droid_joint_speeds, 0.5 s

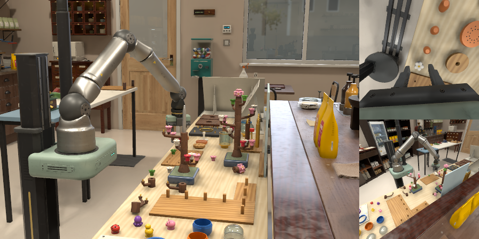R joints -71 44 -20 97 21 42 107, 343 453 45, 0 0 -100, 92 40 0, 44. Torso joints 492. Camera 740 -1423 526, -20 96 -19, 98 20 0

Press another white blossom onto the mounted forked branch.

[0.03, 0.09, 0.04, 0.00, 0.03, -0.09, -0.03, 0.60, 0.000]
